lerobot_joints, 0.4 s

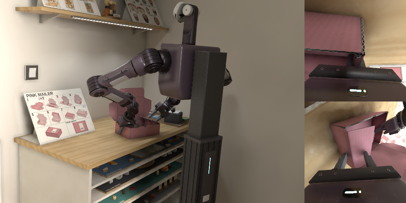R joints 49 62 -82 104 -27 5 124, 468 -117 86, 27 68 -68, -2 71 71, 52. L joints 52 41 -92 104 -36 -58 125, 475 114 25, 54 2 -84, -3 100 0, 9. Torso joints 770. Base. Camera -1112 1118 569, 78 -60 -18, -60 -79 7
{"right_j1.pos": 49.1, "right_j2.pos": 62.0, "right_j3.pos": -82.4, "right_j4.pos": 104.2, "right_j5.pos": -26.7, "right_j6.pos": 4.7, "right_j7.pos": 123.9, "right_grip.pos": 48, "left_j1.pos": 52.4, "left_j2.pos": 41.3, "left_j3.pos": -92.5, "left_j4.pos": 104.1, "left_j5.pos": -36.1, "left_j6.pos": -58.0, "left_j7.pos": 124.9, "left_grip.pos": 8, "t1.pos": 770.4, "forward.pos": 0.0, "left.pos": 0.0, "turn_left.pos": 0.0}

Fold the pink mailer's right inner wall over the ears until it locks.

{"right_j1.pos": 56.6, "right_j2.pos": 53.6, "right_j3.pos": -86.7, "right_j4.pos": 109.1, "right_j5.pos": -37.9, "right_j6.pos": -25.0, "right_j7.pos": 128.7, "right_grip.pos": 45, "left_j1.pos": 52.8, "left_j2.pos": 41.3, "left_j3.pos": -93.4, "left_j4.pos": 104.3, "left_j5.pos": -34.2, "left_j6.pos": -58.2, "left_j7.pos": 124.0, "left_grip.pos": 0, "t1.pos": 769.5, "forward.pos": 0.0, "left.pos": 0.1, "turn_left.pos": 0.0}
